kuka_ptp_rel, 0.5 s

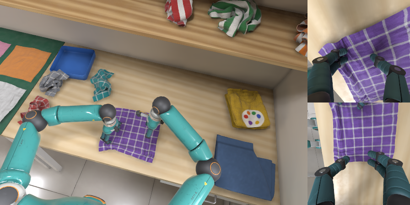R joints 96 53 -46 95 90 -101 58, 534 -115 901, -2 18 -98, 100 5 -2, 43, tips 0 -31 146, 12 29 147, -12 29 147. L joints 98 44 -64 97 -99 95 51, 500 64 798, -2 1 -100, 93 -37 -2, 54, tips 0 36 146, 12 -34 147, -12 -35 147. Torso joints 379. Base. Camera 101 -195 1842, 53 8 -84, 24 -97 6

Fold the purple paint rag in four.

R: GRIP(43.2)
L: PTP_REL {A1 -0.45, A2 0.72, A3 0.09, A4 1.79, A5 0.01, A6 0.04, A7 0.98}
L: GRIP(74.2)
L: SET_thumb({thumb_x 0.0, thumb_y 8.5, thumb_z -1.2})
L: SET_index({index_x 0.0, index_y -5.6, index_z -1.0})
L: SET_middle({middle_x 0.0, middle_y -5.8, middle_z -1.0})
